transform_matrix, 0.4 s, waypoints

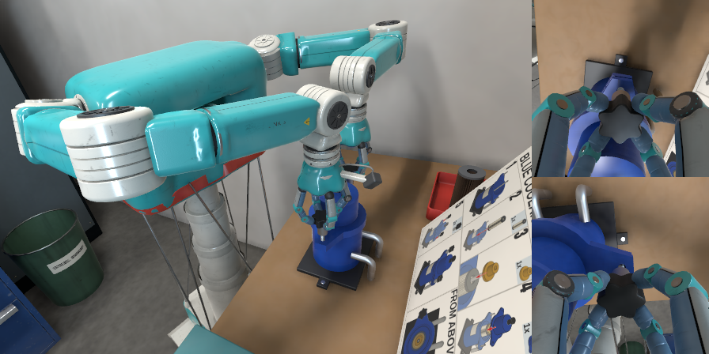R 427 21 197, -1 0 -100, -54 -84 0, 30, tips 0 -21 123, 22 0 123, 0 23 123, -22 0 123. L 376 188 199, 0 0 -100, 31 95 0, 30, tips 0 22 122, 22 0 122, 0 -21 122, -22 0 122. Base. Camera 713 -342 596, -64 54 -54, 69 71 -12
right matrix: 0.842 -0.540 -0.006 0.427 -0.540 -0.842 0.000 0.021 -0.005 0.004 -1.000 0.197; gripper: 0.030; thumb: 0.000 -0.021 0.123; index: 0.022 0.000 0.123; middle: 0.000 0.023 0.123; ring: -0.022 0.000 0.123
left matrix: -0.950 0.312 -0.004 0.376 0.312 0.950 0.001 0.188 0.004 0.000 -1.000 0.199; gripper: 0.030; thumb: 0.000 0.022 0.122; index: 0.022 0.000 0.122; middle: 0.000 -0.021 0.122; ring: -0.022 0.000 0.122
base: 0.000 0.000 0.000

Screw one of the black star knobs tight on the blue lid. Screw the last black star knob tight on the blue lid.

right matrix: 0.868 -0.496 -0.008 0.427 -0.496 -0.868 -0.001 0.021 -0.006 0.005 -1.000 0.187; gripper: 0.016; thumb: 0.000 0.004 0.109; index: -0.012 0.000 0.101; middle: 0.002 -0.010 0.102; ring: 0.010 0.000 0.102
left matrix: -0.950 0.312 -0.003 0.376 0.312 0.950 0.001 0.188 0.003 0.000 -1.000 0.189; gripper: 0.016; thumb: 0.000 0.002 0.111; index: -0.008 0.002 0.104; middle: -0.001 0.008 0.105; ring: 0.009 0.002 0.103
